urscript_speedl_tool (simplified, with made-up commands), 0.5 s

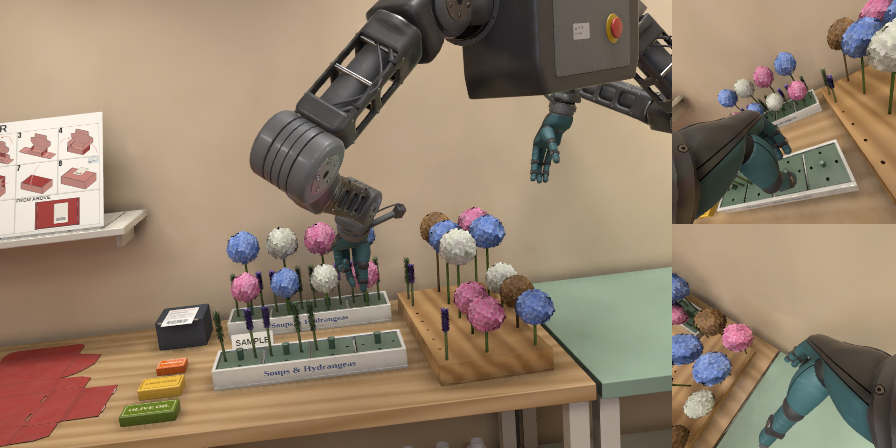R 487 277 1638, -19 83 -52, -20 48 85, 96, tips 15 -12 123, 21 106 124, 4 106 125, -13 107 122. L 2 419 1324, 3 100 3, 30 2 -95, 27, tips 15 -26 124, 24 -68 126, 6 -68 125, -10 -41 66. Base. Camera 617, -2 21 98, 99 11 0

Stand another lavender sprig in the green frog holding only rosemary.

right: speedl(in_tool([0.000, 0.000, 0.000, 0.00, 0.00, 0.00]), a=5)
right: rq_move(0)
right: set_thumb([0.000, 0.000, 0.000])
right: set_index([0.000, 0.000, 0.000])
right: set_middle([0.000, 0.000, 0.000])
right: set_ring([0.000, 0.000, 0.000])
left: speedl(in_tool([0.173, 0.166, -0.022, -0.03, -0.05, -0.51]), a=5)
left: rq_move(184)
left: set_thumb([0.000, 0.000, 0.000])
left: set_index([0.000, 0.000, 0.000])
left: set_middle([0.000, 0.000, 0.000])
left: set_ring([0.000, 0.000, 0.000])
set_base([0.000, 0.000, 0.000])
